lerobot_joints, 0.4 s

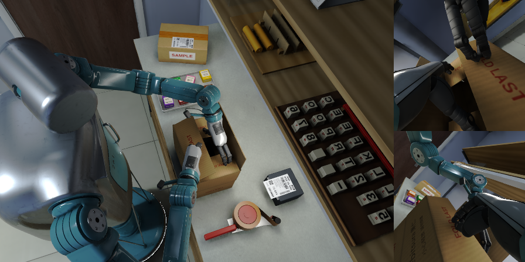R joints 31 46 -55 128 32 -29 18, 394 -25 240, 32 48 -81, 45 68 58, 0, tips 10 43 120, 22 48 125, 3 53 126. L joints 53 12 -49 81 64 -76 -32, 485 -10 192, 0 -1 -100, -18 98 -1, 96, tips 17 36 107, 21 -129 108, 5 -126 111. Torso joints 418. Base. Camera 229 -423 1161, 19 45 -87, 95 -32 4
{"right_j1.pos": 30.8, "right_j2.pos": 45.6, "right_j3.pos": -54.7, "right_j4.pos": 128.1, "right_j5.pos": 32.1, "right_j6.pos": -29.4, "right_j7.pos": 17.6, "right_grip.pos": 0, "right_thumb_x.pos": 10.5, "right_thumb_y.pos": 42.5, "right_thumb_z.pos": 120.2, "right_index_x.pos": 22.3, "right_index_y.pos": 48.3, "right_index_z.pos": 124.7, "right_middle_x.pos": 3.2, "right_middle_y.pos": 52.8, "right_middle_z.pos": 126.1, "left_j1.pos": 53.2, "left_j2.pos": 12.1, "left_j3.pos": -48.8, "left_j4.pos": 81.3, "left_j5.pos": 64.3, "left_j6.pos": -75.5, "left_j7.pos": -32.3, "left_grip.pos": 100, "left_thumb_x.pos": 16.6, "left_thumb_y.pos": 35.8, "left_thumb_z.pos": 107.0, "left_index_x.pos": 20.8, "left_index_y.pos": -129.1, "left_index_z.pos": 108.0, "left_middle_x.pos": 5.0, "left_middle_y.pos": -126.3, "left_middle_z.pos": 110.9, "t1.pos": 417.5, "forward.pos": 0.0, "left.pos": 0.0, "turn_left.pos": 0.0}

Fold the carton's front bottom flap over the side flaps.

{"right_j1.pos": 28.6, "right_j2.pos": 45.5, "right_j3.pos": -56.1, "right_j4.pos": 125.1, "right_j5.pos": 30.9, "right_j6.pos": -26.0, "right_j7.pos": 16.1, "right_grip.pos": 0, "right_thumb_x.pos": 14.9, "right_thumb_y.pos": 74.3, "right_thumb_z.pos": 102.8, "right_index_x.pos": 18.8, "right_index_y.pos": 26.7, "right_index_z.pos": 112.1, "right_middle_x.pos": 4.8, "right_middle_y.pos": 38.3, "right_middle_z.pos": 118.4, "left_j1.pos": 58.7, "left_j2.pos": 13.2, "left_j3.pos": -46.0, "left_j4.pos": 87.6, "left_j5.pos": 65.6, "left_j6.pos": -82.8, "left_j7.pos": -23.1, "left_grip.pos": 100, "left_thumb_x.pos": 15.2, "left_thumb_y.pos": 21.4, "left_thumb_z.pos": 117.6, "left_index_x.pos": 20.7, "left_index_y.pos": -106.3, "left_index_z.pos": 124.4, "left_middle_x.pos": 4.6, "left_middle_y.pos": -106.5, "left_middle_z.pos": 125.7, "t1.pos": 417.4, "forward.pos": -0.1, "left.pos": 0.1, "turn_left.pos": 0.0}
